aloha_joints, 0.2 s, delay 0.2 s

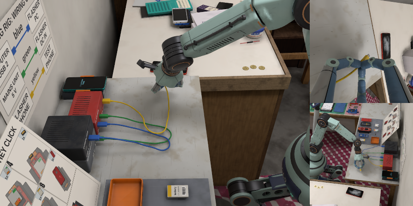R joints 16 3 110 -38 44 147, 446 -242 843, 13 -54 -83, -75 -60 27, 1, tips 0 -9 132, 5 3 130, -8 6 132. Torso joints 35. Camera 497 613 1535, -1 -74 -67, -100 7 -5
[0.279, 0.045, 1.914, -0.664, 0.764, 2.574, 0.01, 0.000, -0.009, 0.132, 0.005, 0.003, 0.130, -0.008, 0.006, 0.132, 0.035]

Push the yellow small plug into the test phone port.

[0.381, 0.024, 1.932, -0.498, 0.438, 1.929, 0.00, 0.000, 0.000, 0.126, -0.004, -0.002, 0.123, 0.003, -0.001, 0.123, 0.035]
